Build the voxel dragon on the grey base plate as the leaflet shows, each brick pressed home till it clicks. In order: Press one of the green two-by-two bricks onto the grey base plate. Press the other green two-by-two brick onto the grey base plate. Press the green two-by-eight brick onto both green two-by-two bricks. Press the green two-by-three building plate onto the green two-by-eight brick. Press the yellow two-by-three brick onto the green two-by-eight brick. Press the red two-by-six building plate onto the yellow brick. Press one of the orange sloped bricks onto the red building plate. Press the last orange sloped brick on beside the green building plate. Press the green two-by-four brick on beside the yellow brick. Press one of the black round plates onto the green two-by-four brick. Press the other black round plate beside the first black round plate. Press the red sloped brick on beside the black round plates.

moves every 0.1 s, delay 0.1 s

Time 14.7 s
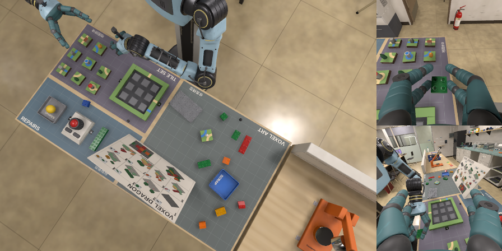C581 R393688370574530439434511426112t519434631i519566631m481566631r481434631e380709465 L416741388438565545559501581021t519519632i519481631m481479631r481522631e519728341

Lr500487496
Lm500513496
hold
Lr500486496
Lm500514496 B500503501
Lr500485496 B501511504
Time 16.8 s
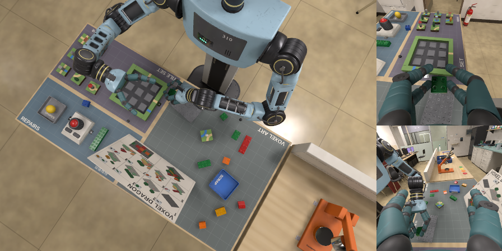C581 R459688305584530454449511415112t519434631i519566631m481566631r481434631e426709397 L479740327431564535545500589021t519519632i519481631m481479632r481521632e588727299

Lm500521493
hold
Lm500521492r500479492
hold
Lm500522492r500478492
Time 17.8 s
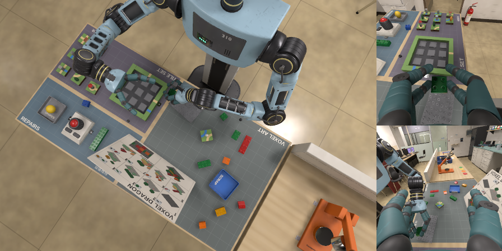C581 R458688306584530454449511415112t519434631i519566631m481566631r481434631e427709396 L478740327432564535545500589021t519519632i519481631m481479632r481521632e589727299

L502495501500501500500m500523490
L503493502500503500500m500524490r500476490
L507503502500506500500
L513520502500510500500r500475490
L516539500500514500500
L518551499500516500500m500525489
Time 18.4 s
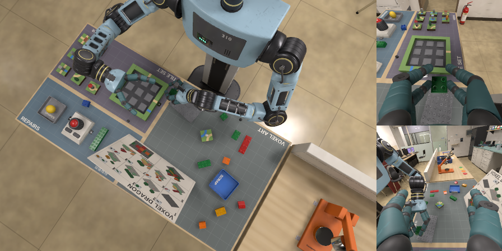C581 R458688306584530454449511415112t519434631i519566631m481566631r481434631e427709396 L480742328435564539551500586021t519519632i519481631m481479632r481521632e589726298

L515554497500515501500r500474489
L511552498500513501500
L507543498
L505533499499505500500m500526489r500473489
L503520500
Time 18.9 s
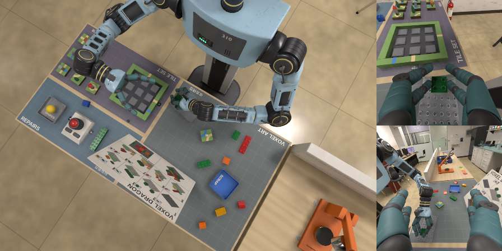C581 R458688306584530454449511415112t519434631i519566631m481566631r481434631e427709396 L485762327442564551566500575021t519519632i519481631m481479631r481521632e594725298

L502510500r500473488
Lm500526488
L501501500500500500500m500527488r500472488
hold
Lr500472487
Lr500471487
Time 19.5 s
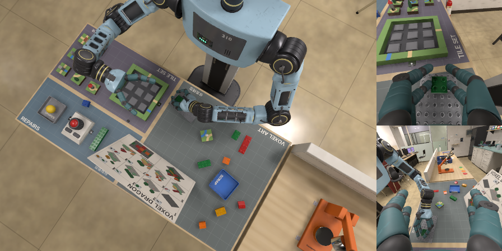C581 R458688306584530454449511415112t519434631i519566631m481566631r481434631e427709396 L485766327443564551567500574021t519519632i519481631m481479631r481521632e593726298

L500502501m500528487
L499506501500501499500
L499509501
L499508501r500470486
hold
Lm500529486
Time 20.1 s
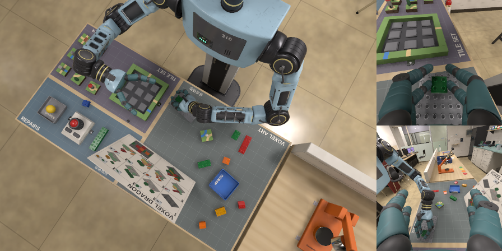C581 R458688306584530454449511415112t519434631i519566631m481566631r481434631e427709396 L485768327444565552567499574021t519519632i519481631m481479631r481521631e592726299

hold
Lr500469485
L501500500
hold
Lm500530486r500468485
L501502500
L501505501m500530485
L501508501r500468484
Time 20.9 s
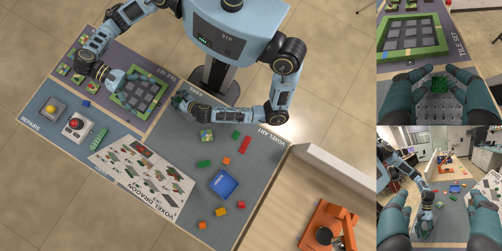C581 R458688306584530454449511415112t519434631i519566631m481566631r481434631e427709396 L485769327444565552568500574021t519519632i519481631m481480631r481521631e592726299

L501510501m500531485r500467484
L501510501
L501508501m500531485
hold
Lr500466483
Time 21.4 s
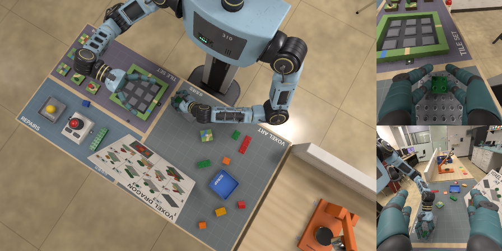C581 R459688306584530454449511415112t519434631i519566631m481566631r481434631e427709396 L485770327443564552567500574021t519519632i519481631m481480631r481521631e592727299

L501504501
L501500501m500532484
hold
hold
Lr500465482
hold
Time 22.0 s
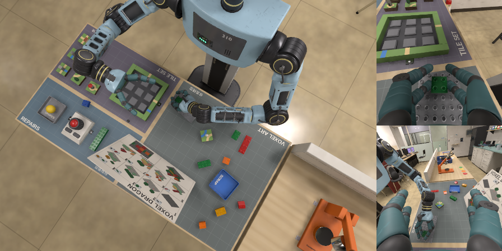C581 R459688306584530454449511415112t519434631i519566631m481566631r481434631e427710396 L485770327444565552568500574021t519519632i519481631m481480631r481521631e592727299

Lm500533484
Lr500464482
L501500501t500512499i500488500m500522488r500475486
L500500501m500520489r500477487
L500499502m500518490r500479488
Lt500504500m500518491r500481490
Lm500516493r500483492
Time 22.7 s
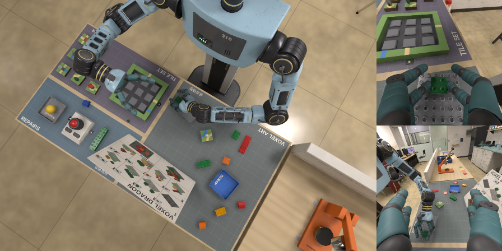C581 R458688306584530454449511415112t519434631i519566631m481566631r481434631e427709396 L484770328444565552568500574044t519530631i519470631m481478630r481520629e592727299

Lm500515493r500485493
Lm500514495r500487495
Lm500513496r500489496
Lm500511497r500491497
Lm500510498r500493498
Lm500508498r500495499
Lm500507499r500497499
Lm500505499r500499500
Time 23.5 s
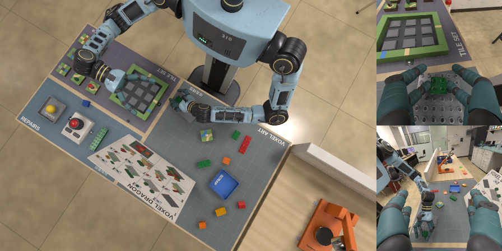C581 R458688306584530454449511415112t519434631i519566631m481566631r481434631e427709396 L484770328444565552568500574045t519531631i519469631m481477629r481521629e592727299

Lm500503500r500500501
Lm500501500r500501501
Lm500499501r500502501
Lm500498501r500503500
Lm500496501r500504500
